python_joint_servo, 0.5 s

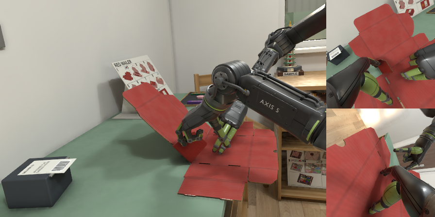R joints 59 33 -97 101 29 -30 0, 454 -9 795, 48 1 -88, 8 100 5, 96, tips 15 -13 122, 24 104 125, 6 106 125, -10 40 66, -21 39 60. L joints 18 23 -22 107 32 -75 24, 480 127 852, -8 -28 -96, -98 18 3, 96, tips 15 12 123, 23 -105 125, 6 -106 125, -10 -40 66, -21 -39 59. Torso joints 452. Base. Camera 327 802 1132, 35 -90 -25, -94 -34 -10
right.servo_j([1.026, 0.582, -1.691, 1.763, 0.503, -0.525, -0.008])
right.gripper.move(0.096)
right.move_thumb(0.015, -0.013, 0.122)
right.move_index(0.024, 0.104, 0.125)
right.move_middle(0.006, 0.106, 0.125)
right.move_ring(-0.010, 0.040, 0.066)
right.move_little(-0.021, 0.039, 0.060)
left.servo_j([0.317, 0.401, -0.377, 1.867, 0.563, -1.315, 0.424])
left.gripper.move(0.096)
left.move_thumb(0.015, 0.012, 0.123)
left.move_index(0.023, -0.105, 0.125)
left.move_middle(0.006, -0.106, 0.125)
left.move_ring(-0.010, -0.040, 0.066)
left.move_little(-0.021, -0.039, 0.059)
torso.move(0.452)
base.move(0.000, 0.000, 0.000)

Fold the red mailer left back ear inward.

right.servo_j([0.994, 0.577, -1.688, 1.732, 0.483, -0.512, 0.004])
right.gripper.move(0.088)
right.move_thumb(0.031, 0.003, 0.127)
right.move_index(0.025, 0.091, 0.128)
right.move_middle(0.007, 0.106, 0.125)
left.servo_j([0.389, 0.302, -0.553, 1.714, 0.339, -1.237, 0.379])
left.move_thumb(0.016, 0.012, 0.123)
left.move_index(0.024, -0.106, 0.124)
left.move_middle(0.006, -0.106, 0.126)
